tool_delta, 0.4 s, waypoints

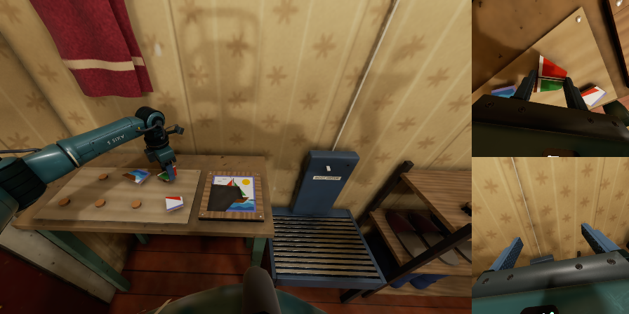R 458 25 201, 22 7 97, 97 -9 -22, 110. L -241 456 460, 0 100 0, 64 0 -77, 51. Base. Head 6 40. Camera 1290, 0 64 77, 100 0 0

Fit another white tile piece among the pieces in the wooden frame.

R500500500 L533547483499499441494 B500500500 E499500
